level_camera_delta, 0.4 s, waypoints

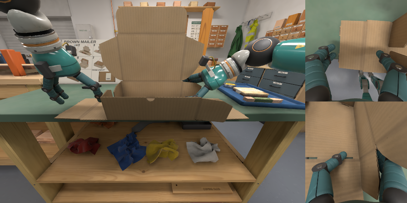R 114 133 372, -73 61 30, 6 -38 92, 46, tips 0 -32 145, 12 31 147, -12 32 147. L -226 120 298, -3 92 39, 100 2 2, 100, tips 0 59 146, 12 -58 147, -12 -58 147. Base. Head 0 24. Camera 1012, 0 41 91, 100 0 0

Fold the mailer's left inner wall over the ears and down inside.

R500518501501500499509t500487503i500495499m500499500 L485510480501496484474t500488500i500516500m500515500 E500499
